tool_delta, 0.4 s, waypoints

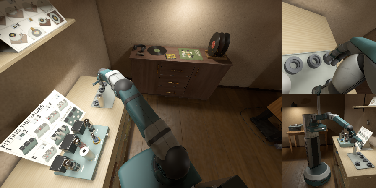R -340 729 735, 0 100 0, -56 0 83, 63, tips 15 8 124, 22 86 126, 4 86 126. Base. Camera 1704, 0 75 66, 100 0 0

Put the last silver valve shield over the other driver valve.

R553443507505500492499t500500500i500500500m500500500 B500500500
